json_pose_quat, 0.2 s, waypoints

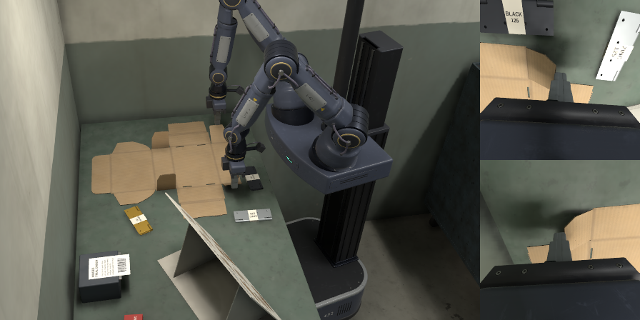R 290 -325 57, 0 -1 -100, 22 97 -1, 0. L 376 41 57, 0 1 -100, 22 98 1, 0. Base. Camera 977 1318 1307, -34 -70 -63, -91 41 4
{"right": {"position": [0.290, -0.325, 0.057], "rotation": [0.001, -0.113, -0.994, 0.006], "gripper": 0.000}, "left": {"position": [0.376, 0.041, 0.057], "rotation": [0.001, 0.111, 0.994, 0.007], "gripper": 0.000}, "base": [0.000, 0.000, 0.000]}

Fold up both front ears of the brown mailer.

{"right": {"position": [0.289, -0.331, 0.056], "rotation": [0.001, -0.112, -0.994, 0.000]}, "left": {"position": [0.378, 0.047, 0.056], "rotation": [0.002, 0.113, 0.994, 0.000]}}
